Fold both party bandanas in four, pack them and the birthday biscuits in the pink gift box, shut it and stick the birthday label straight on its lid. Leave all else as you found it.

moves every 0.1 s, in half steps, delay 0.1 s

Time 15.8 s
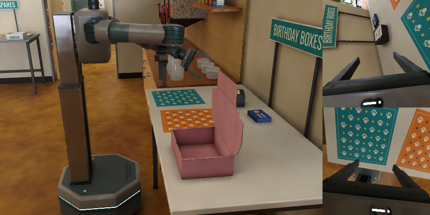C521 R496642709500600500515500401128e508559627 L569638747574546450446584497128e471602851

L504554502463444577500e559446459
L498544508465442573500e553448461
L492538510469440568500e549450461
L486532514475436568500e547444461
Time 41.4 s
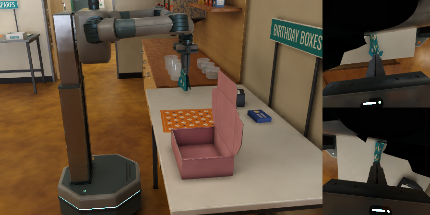C521 R534635740500600500599500513002e515550659 L531635765500600500401500487002e490552838

hold
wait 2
R468514494 L470514494
R440532491 L442532491
R420550487 L420548489
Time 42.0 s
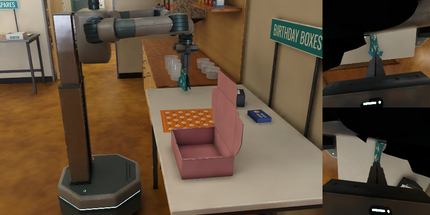C521 R534635740500600500599500513002e515550659 L530636764500600500401500487002e490552838

R418554487 L418552489
R420558487 L420558489e498534506
R422560489 L422560489e500532502
R424560489e502528500 L424560489e500536502
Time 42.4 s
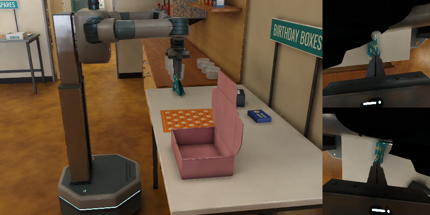C521 R520645738500600500599500513002e515555656 L517645763501600500401501487002e489557840

R428558489e500536502 L428558489e500528500
R430556491e500536504 L430556489e500546496
R434556491 L434554489e500544496
R438556491 L438556491
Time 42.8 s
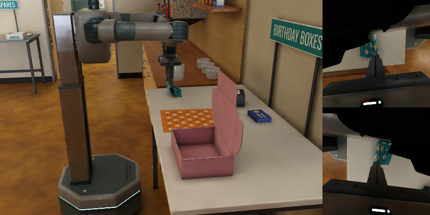C521 R507655736500600500599500513002e515560656 L504655761500600500401500487002e489562841

R446552491 L446550493
R452548493 L450550493
R458546493500500500511 L458546493500500500511
R470530494 L472530494
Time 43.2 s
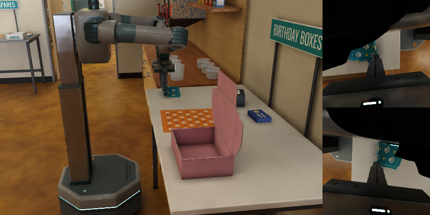C521 R498665735500600500599500513002e515568657 L494665760500600500401500487002e488571840

hold
L494502500
R496498500500500500514 L496498500500500500514
R488490496 L486492500
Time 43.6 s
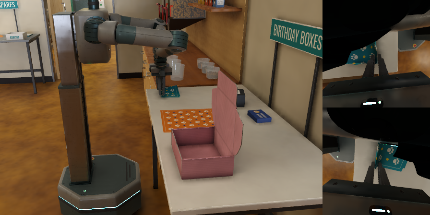C521 R494669734500600500599500513013e515571658 L491669759500600500401500487013e488574839

R478478492500500500504 L476478502500500500505
R480448482 L474448510
R486420474500500500505 L480420518500500500504
R496400468 L486400526
